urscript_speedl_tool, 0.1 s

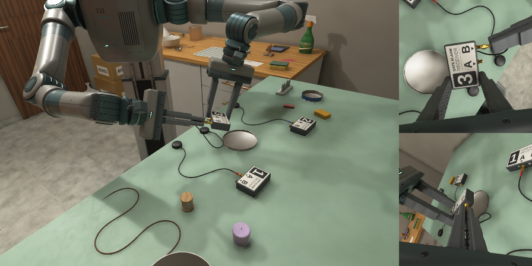R -22 366 628, 87 38 32, -18 84 -52, 3. L 37 382 695, -27 96 -10, -96 -28 -7, 54. Camera 486, -3 54 84, 100 6 0

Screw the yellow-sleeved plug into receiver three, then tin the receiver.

speedl(in_tool([0.002, 0.003, 0.009, 0.00, 0.00, 0.00]), a=5) # right
rq_move(255) # right
speedl(in_tool([0.000, 0.000, 0.000, 0.00, 0.00, 0.00]), a=5) # left
rq_move(175) # left
